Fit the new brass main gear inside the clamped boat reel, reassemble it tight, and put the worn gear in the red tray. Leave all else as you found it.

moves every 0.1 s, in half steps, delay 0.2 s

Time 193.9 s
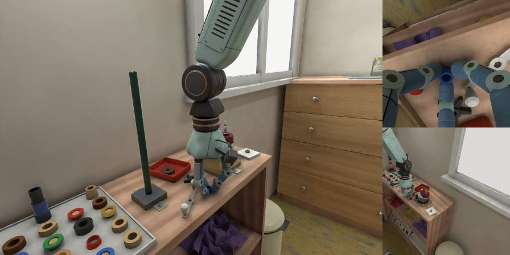C516 R508568352500600500400500506014t500486647i513507647m487508647e551434326

Rt500508495i489493493m511494493
hold
hold
Ri489494494
hold
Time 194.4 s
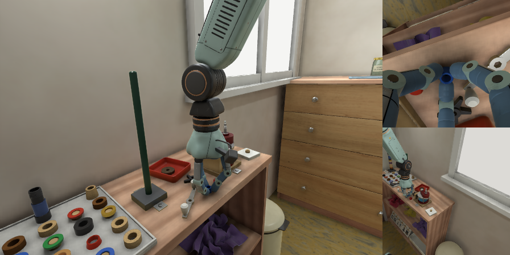C516 R508568352500600500400500506011t500487646i512506646m488507646e551434326

R500492500
R500480500
R501464504
R504450509500498500500
R509432523500496500500
R516420535500494500500
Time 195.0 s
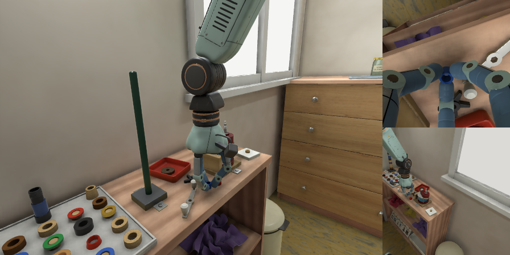C516 R508563353500600500400500506011t500487646i512506646m488507646e553432325

R521420549500490500500
R525426561499488498500
R528434569499486498500
R529442573502486499500
R533450578502484499500
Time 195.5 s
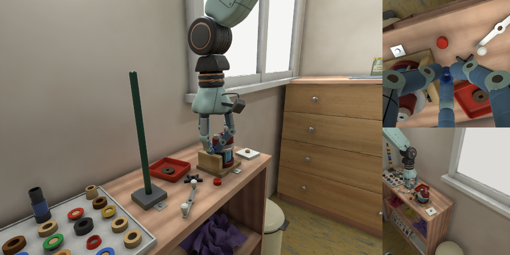C516 R513544363500600500400500499011t500487646i512506646m488507646e564423323

R535454581500484500500
R534466577500486500500
R529482566502488499500
R518500544502490499500
R509512523
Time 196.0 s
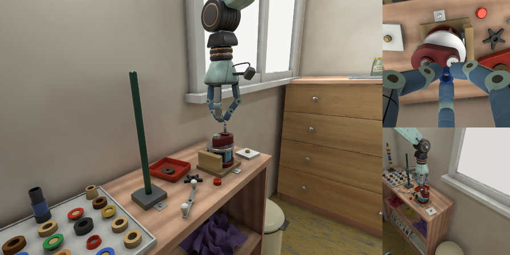C516 R522530384500600500401500485011t500487646i512506646m488507646e570422328

hold
R501504502
hold
hold
R500502500
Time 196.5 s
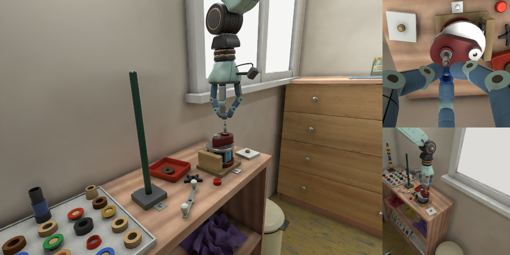C516 R524531390500600501402500481011t500487646i512506646m488507646e570423331

R501506502
R501512502
R500518500
R500526500
R500532500
R500534500
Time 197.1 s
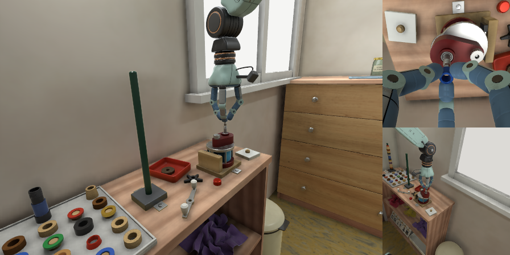C516 R525534391500600501402500481011t500487646i512506646m488507646e569424332

R500530500t500508496m509493495
R500524500
R500516500
hold
hold
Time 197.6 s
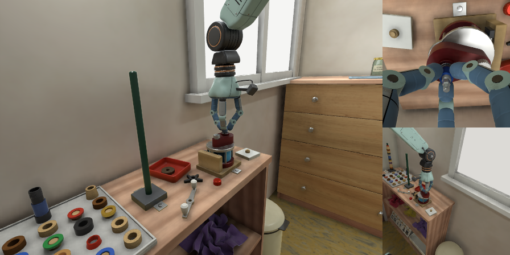C516 R525542390500600501402500481011t500487646i512506646m488507646e567427335

hold
Rt500506497i492496496m507496496
Rt500502499i497499499m502498499
Rt500499500i501500500m499500500
Rt500497500i503501500m497501500
Rt500495500i504502500m496502500
Rt500493500i506504500m494504500
Rt500495500i504503500m497503500
hold
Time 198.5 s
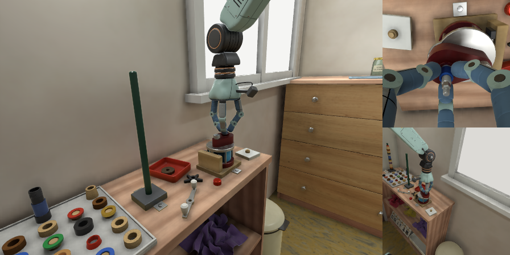C516 R525542391500600501402500481017t500484646i514507647m485508646e567427335

R500498500
R500482500
R500462500
R497452500500496500500
R494454495500492500500t500494500i506503500m494503500
